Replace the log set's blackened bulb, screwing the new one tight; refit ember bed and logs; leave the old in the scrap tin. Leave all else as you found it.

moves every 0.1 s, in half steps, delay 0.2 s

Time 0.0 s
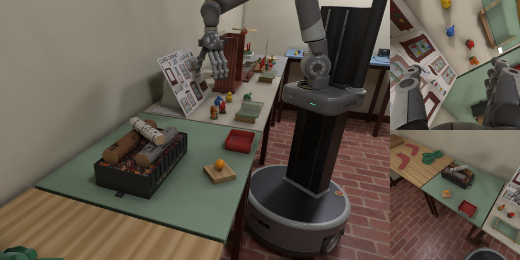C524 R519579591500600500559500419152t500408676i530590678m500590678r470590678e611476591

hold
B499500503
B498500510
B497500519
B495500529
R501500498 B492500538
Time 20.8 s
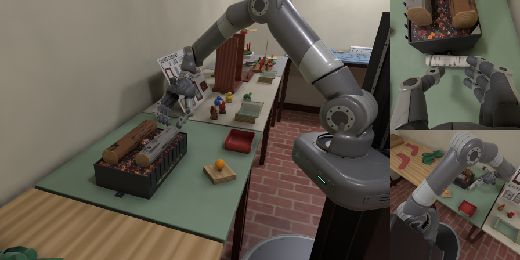C524 R481611512472583452414500550050t500462676i530536679m500536679r470536679e557502483

Rt500451478i500545482m500545482r500547482
Ri500529484m500529484r500530484
hold
Rt500496497
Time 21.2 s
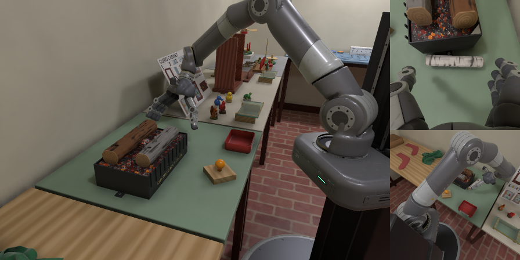C524 R481611512472583452414500550152t500392664i530603669m500603669r470603670e557502483

Rt500500499i500502499m500502499
Rt500497497
R499502497t500505505i500494503m500494503r500494503
R496508494t500510509i500487509m500487509r500487509
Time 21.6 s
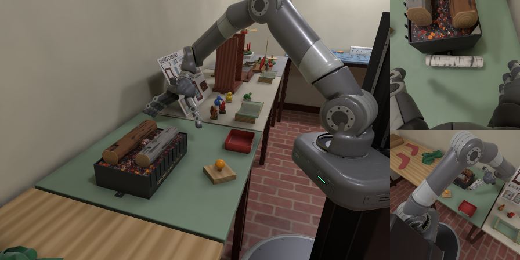C524 R481611512472583452414500550152t500382657i530618660m500618661r470619660e557502483

R493518489500498500500t500511510i500488508m500488508r500487509
R491526484t500502502i500499500m500499500r500499501
R488532481500498500500t500510506i500495503m500495503r500494503
R489528483t500503502i500497502m500497502r500497502
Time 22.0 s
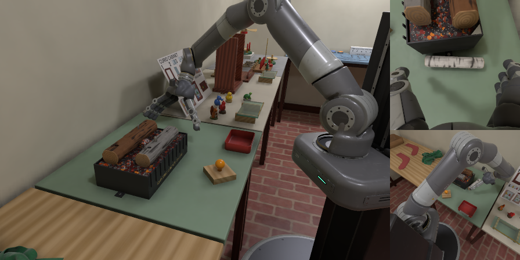C524 R480613510472583451413500550152t500389664i530608667m500608667r470609667e556503483

R492522486r500496502
R495518490r500499501
R495514490
R498508495
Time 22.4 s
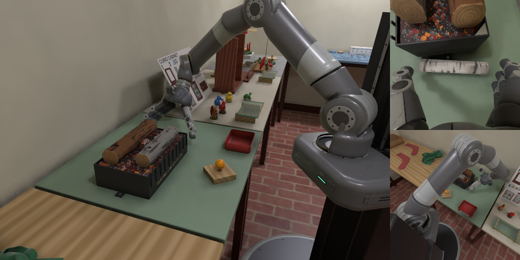C524 R478619507473583451413500549152t500394667i530605669m500605669r470605669e554505483

hold
hold
R500500500
hold
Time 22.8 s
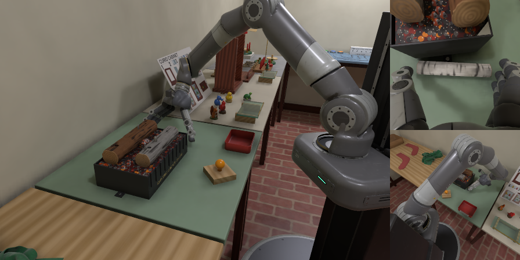C524 R477621506473583451413500549152t500393667i530604669m500604669r470605669e553506483

hold
Rt500501501i500499501m500499501r500499501
Rt500510506i500491506m500491506r500490506
Rt500513508i500488508m500488508r500488508
Rt500505503i500498501m500498501r500497501
Rt500502501i500497501m500497501r500498501
Ri500498501m500497501r500498501
Rt500507503i500493503m500493503r500494503
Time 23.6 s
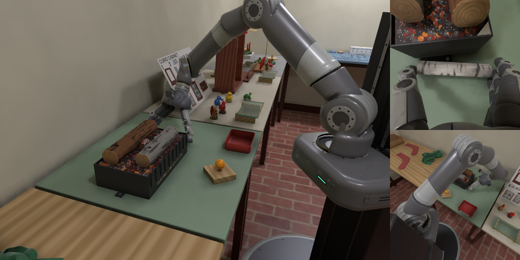C524 R477621506473583451413500549152t500402672i530596675m500596675r470596675e553506483

Rt500513506i500491504m500491504r500491504
Rt500515507i500491504m500491505r500491504
Rt500514506i500493503m500488505r500492503
Rt500514506i500494503m500484507r500493503
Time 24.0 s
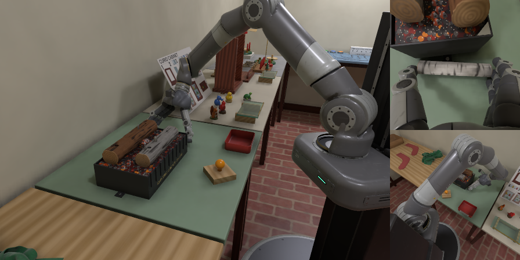C524 R477621506473583451413500549152t500404673i530591677m500595675r470592677e553506483

R501498498t500511504m500486506r500495502
R500490500t500507503i500500501m500487505r500498501
R501480503t500503501i500503499m500488505r500503499
R503472510t500501501i500504499m500489505r500502500
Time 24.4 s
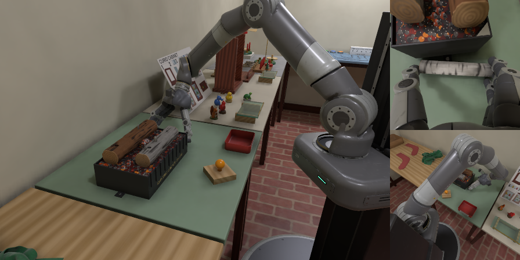C524 R477620506473583451413500549152t500407675i530584680m500598675r470587679e553505483

R506472513t500501500i500503498r500502499
R504476512t500501501i500503499m500492504r500501500
R502486507t500502501m500493503
R501494503t500502501i500502499
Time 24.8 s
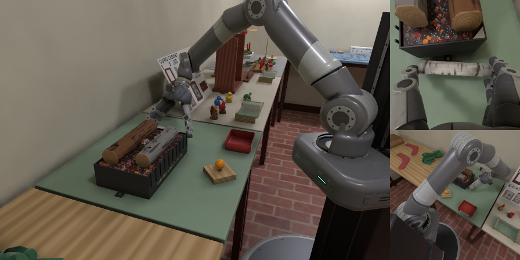C524 R478615507473583451413500549152t500404674i530587680m500595676r470588679e555503482

Rm500495502r500501500
hold
hold
R503500503505502498500t500502501i500501500m500496502
R507498509510502495500
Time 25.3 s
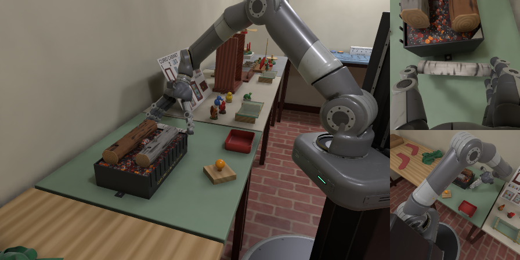C524 R478613508473583451413500549152t500402673i530589678m500594677r470590678e555503482

R513498511519504490500
R515500516527508484500
R518498520532508482500
R520498520533508480500m500496501
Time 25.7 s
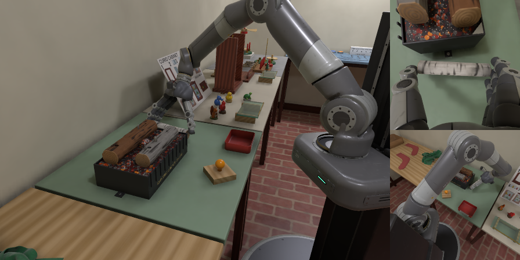C524 R480613510476588458414500551152t500402673i530590678m500594677r470590678e555500479

R520500520533510480500
R520500522534510478500
R521500523534508476500
R521500523535508474500
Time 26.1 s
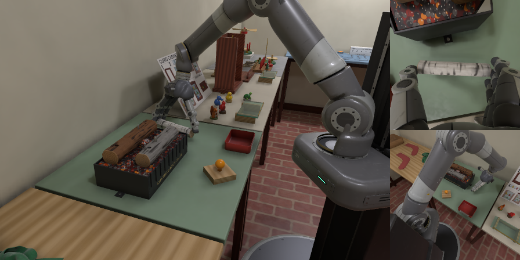C524 R484614515487597482418499557152t500402673i530590678m500594676r470590678e553495468

R521500523535510474500
R520502522533510474500
R520502522533508474500
R520504522531508473500
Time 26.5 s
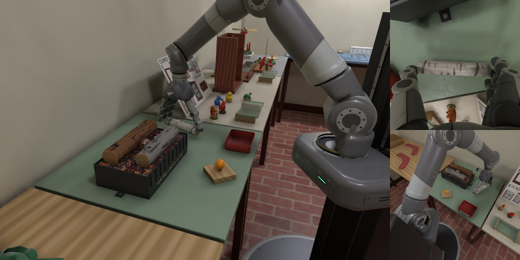C524 R489614521504600507422499563152t500402673i530590678m500594676r470590678e548495456

R520502522531510473500
R518504521529508474500
R517508519527508474500
R517514519526508475500
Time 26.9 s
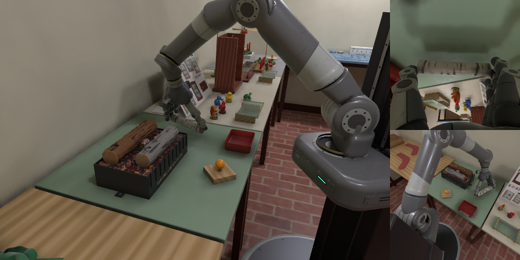C524 R494614526524593528426498568152t500402673i530590678m500594676r470590678e539501447

R510520514516504485500
R506522507507502492500
R504518501503500497500
R499516497t500503501
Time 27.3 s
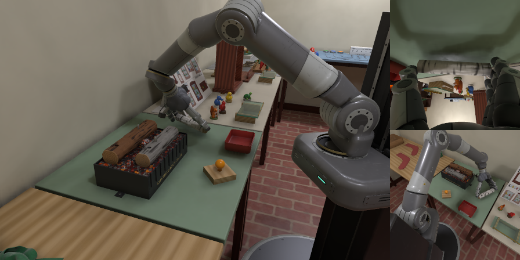C524 R498617530540582541430498571152t500402673i530590678m500594676r470590678e530511441

hold
Rm500496502
Rt500503502
hold
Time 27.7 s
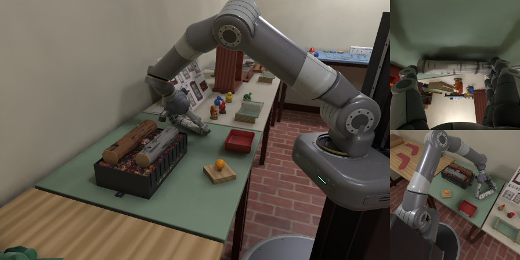C524 R498620531541581542430498571152t500402673i530590678m500594676r470590678e528513440

hold
Rt500502501m500498501
Rt500501500m500501500
R502502501t500499499i500502499m500502499r500502499
R502500501t500497498i500503498m500503498r500503498
R500498500t500496497i500505497m500503497r500505497
R500494500t500493495i500510494m500507495r500510494
R500486500t500493495i500512493m500508495r500512493
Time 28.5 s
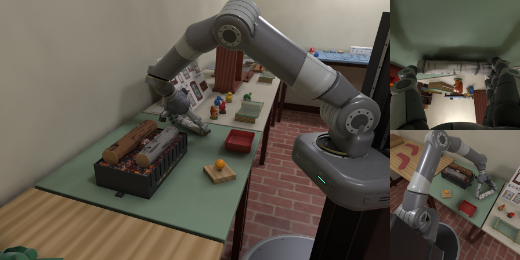C524 R498620531541581542430499571152t500400672i530592678m500596676r470592678e528513440

R498478499499500502500i500509494m500507496r500509494
R498466495496498505500t500497498
R495458492491496507500
R492462486484492513500
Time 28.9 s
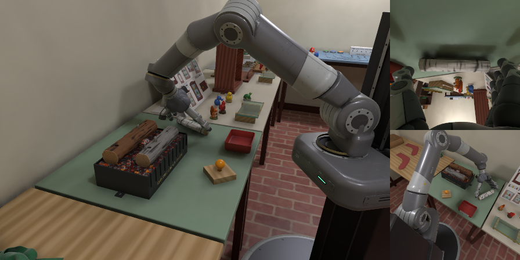C524 R498617531541581542430498571152t500394667i530603671m500603671r470603671e529511440

R489470483480490518500
R488472481475488521500t500501501
R483472477471486521500
R483470477468486523500
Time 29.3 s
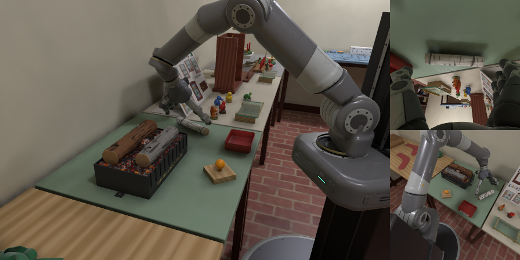C524 R496609528530589535426498567152t500392666i530604669m500605670r470604670e538501443

R481468476468486523500
R483470477468486523500
R484476479472488519500
R488482487478492513500
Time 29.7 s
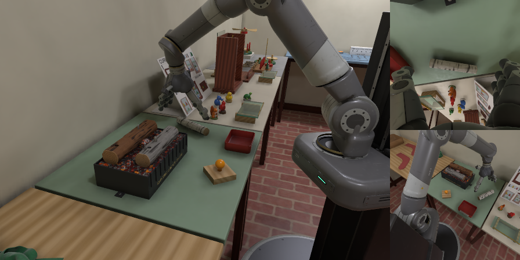C524 R492603522512598517419500559152t500393667i530604669m500605670r470604670e549492450

R492488493486496508500
R498496495492498504500
hold
hold
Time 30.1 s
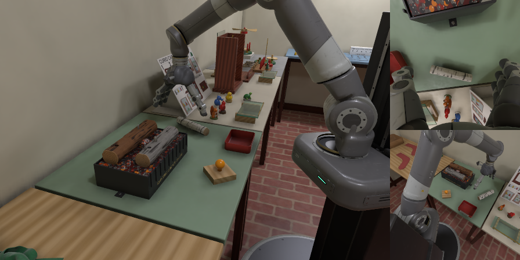C524 R488599518500600501415500553152t500393667i530604669m500605670r470604670e554490455

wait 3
Rt500502501i500498501m500498501r500498501
Rt500506504i500494504m500493504r500494504
Rt500511507i500489507m500489507r500489507
Rt500512507i500488507m500488507r500488507
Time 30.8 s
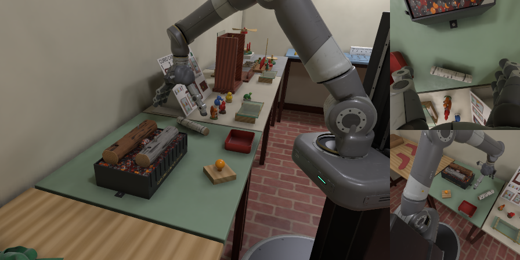C524 R489598518500600500415500552152t500394668i530604670m500604670r470604670e555490456

Rt500510506i500491505r500491505
Ri500495503
hold
Rt500501501
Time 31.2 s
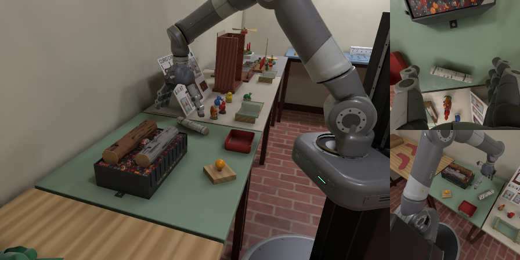C524 R489598518500600500415500552152t500405675i530592677m500592677r470592677e555490456

Rt500505500i500495500m500494500r500495500
R507504505500502500500t500512500i500488500m500487500r500487500
R519508511500504500500i500488500m500487500r500488500
R537516522500508500500t500510499i500489500m500488500r500488500
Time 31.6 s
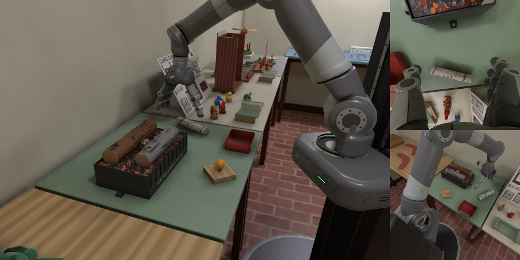C524 R489599518500600500415500552152t500410676i530587678m500587678r470587678e555490456

R553522530500510500500t500508499i500496500m500495500r500495500
R570530541500514500500t500507500i500496500m500495500r500495500
R583534547500518500500t500506500i500496500m500496500r500496500
R587536549500518500500t500501500i500496500
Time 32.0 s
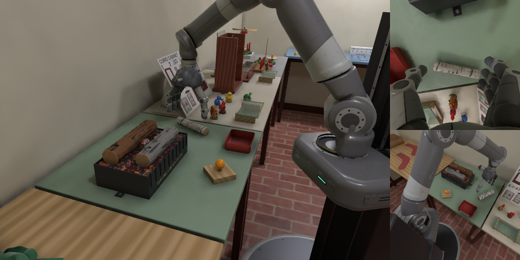C524 R498603524500600500419500558128t500423676i530575678m500574678r470574678e556489458

R581536547500516500500t500501500i500497500
R560542535500512500500t500498500i500499500
R534544519500508500500t500503500i500498500m500497500r500497500
R507530498t500502500i500499500m500499500r500499500
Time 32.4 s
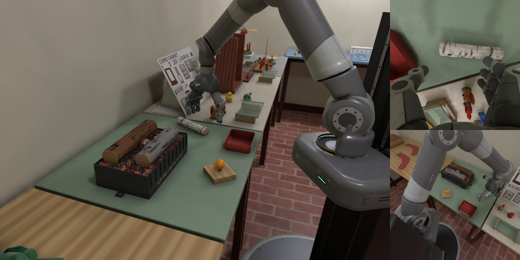C524 R516611534500600500427500568122t500425676i530571678m500571678r470571678e560489463

R490510488t500504500i500498500m500498500r500498500
R485498484t500501499i500501500m500501500r500501500
R488496487i500501500
R490496488t500499500
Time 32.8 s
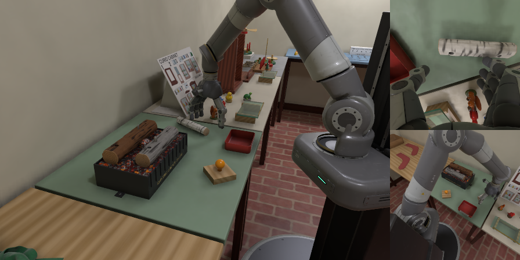C524 R517616534500600500428500570118t500428676i530570678m500569678r470569678e559490465

R488494487t500499500m500501500
R486494486i500499500
R486490486
R486476486
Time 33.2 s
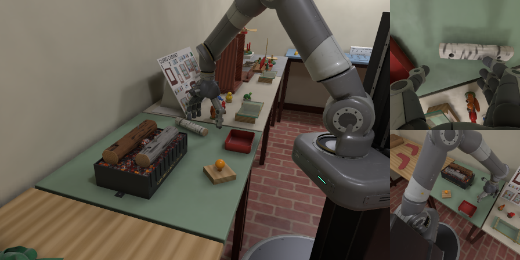C524 R514615531500600500428500570119t500427676i530571678m500570678r470570678e559490463

R485462484
R486464486
R491474490
R496488494
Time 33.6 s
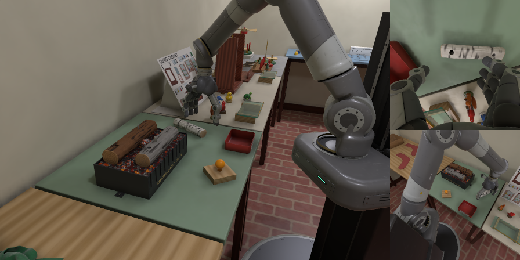C524 R511609527500600500428500570119t500427676i530570678m500570678r470570678e560488460

R498496499
hold
R500500500
hold
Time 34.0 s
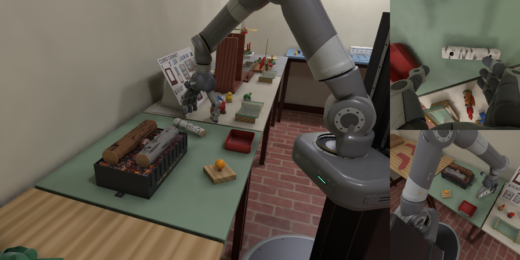C524 R510607527500600500428500570119t500427676i530570678m500570678r470570678e561487459

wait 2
R500488500t500509500i500492500m500491500r500492500
R499474497t500512500i500488500m500488500r500488500
R496452494t500511500i500488500m500488500r500488500
R490434486500498500500t500507500i500488500m500488500r500488500
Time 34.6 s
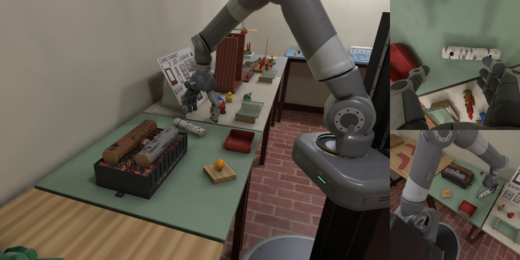C524 R510606526500600500428500570117t500429676i530569678m500569678r470569678e561486458

R473426469500494500500t500505500i500488500m500488500r500488500
R457430448500492500500t500505500i500495500m500495500r500495500
R444450431501490498500t500507500i500495500m500495500r500495500
R437472422501488498500t500509500i500497500m500497500r500497500
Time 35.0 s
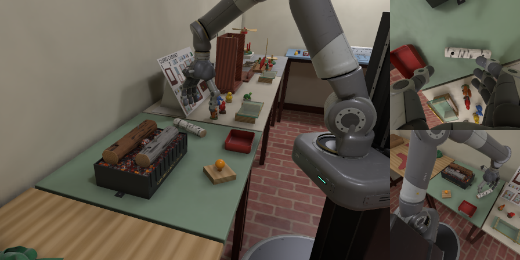C524 R507593523499600500427500568091t500439676i530553678m500553678r470553678e566483454

R432490418500486500500t500499500i500498500m500498500r500498500
R430498417500486500500t500505500i500494500m500495500r500494500
R433500416500486500500t500501500i500499500m500499500r500499500
R433502416498486499500t500508500i500497500m500497500r500497500
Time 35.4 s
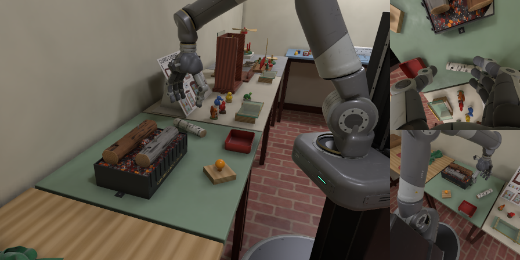C524 R494585506500600500421499561080t500446676i530549678m500549678r470549678e566481447

R432500418498486499500t500503500i500501500m500501500r500501500
R433500416499486502500t500503500i500499500m500499500r500499500
R433500416499486502500i500501500m500501500r500501500
R433500416499486502500
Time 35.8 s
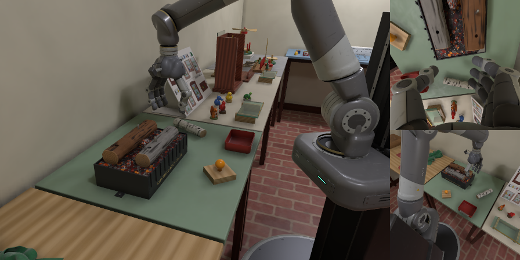C524 R479585488501600500415500553073t500449676i530546678m500546678r470546678e560484443

R432502418500486500500
R433500416500486500500r500501500
R433504416499486502500
R437512422499486502500
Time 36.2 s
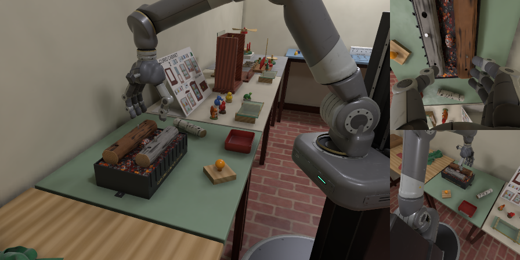C524 R464585469500600500410500543074t500450676i530547678m500547678r470547678e553488437

R456538446500490500500
R475562470
R491564490499498502500
R498550499
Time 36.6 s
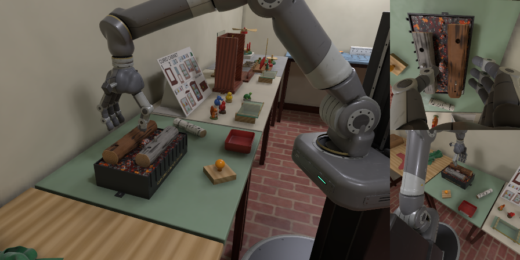C524 R451589452501600501406500534074t500450676i530547678m500547678r470547678e544495433

R502534501
R502526501
R500516500
hold
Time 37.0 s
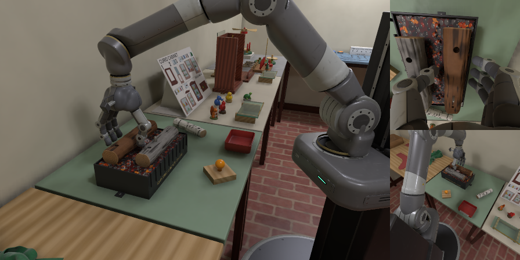C524 R449601451500600500406500533074t500450676i530547678m500547678r470547678e540498432

hold
hold
hold
Rt500504500i500496500m500496500r500496500
Rt500505500i500495500m500495500r500495500
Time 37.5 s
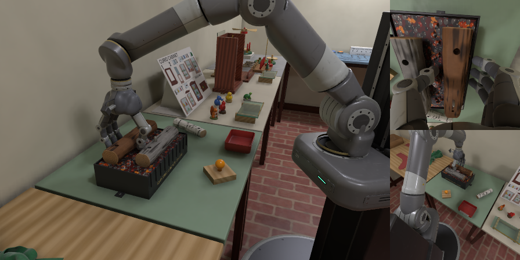C524 R449603451500600500406500533074t500450676i530547678m500547678r470547678e540498432

Rt500505500i500495500m500495500r500495500
Rt500505500i500495500m500495500r500495500
Rt500505500i500495500m500495500r500495500
Rt500505500i500495500m500495500r500495500
Rt500505500i500495500m500495500r500495500
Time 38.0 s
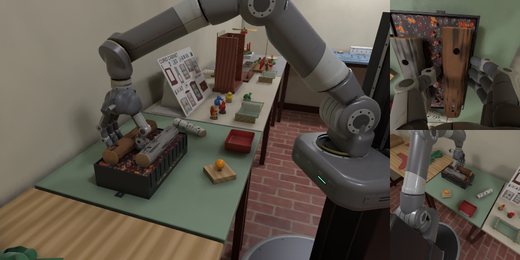C524 R449603451500600500406500533064t500455676i530542678m500542678r470542678e540498432

Rt500505500i500495500m500495500r500495500
Rt500505500i500495500m500495500r500495500
Rt500505499i500498500m500498500r500498500
Rt500514496i500493498m500494498r500494498
